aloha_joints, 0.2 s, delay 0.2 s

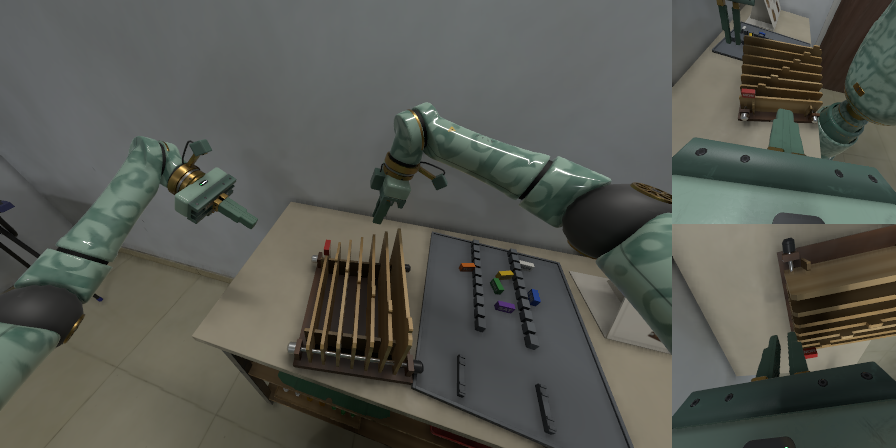R joints 95 22 -79 70 -123 105 -71, 602 -100 961, 1 21 -98, -100 9 1, 12. L joints 64 33 -30 74 157 -129 -24, 528 175 1009, -27 -82 -50, -95 31 1, 0. Torso joints 279. Base. Head 0 42. Camera 174 0 1321, 74 0 -67, 0 -100 0
[1.121, 0.579, -0.530, 1.289, 2.743, -2.256, -0.421, 0.00, 1.653, 0.387, -1.385, 1.217, -2.145, 1.837, -1.241, 0.11, 0.279, 0.000, 0.000, 0.000, 0.001, 0.734]

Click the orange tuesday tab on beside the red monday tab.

[1.122, 0.579, -0.530, 1.289, 2.743, -2.256, -0.420, 0.00, 1.735, 0.557, -1.557, 1.248, -2.184, 1.913, -1.442, 0.24, 0.279, 0.000, 0.000, 0.000, 0.002, 0.736]
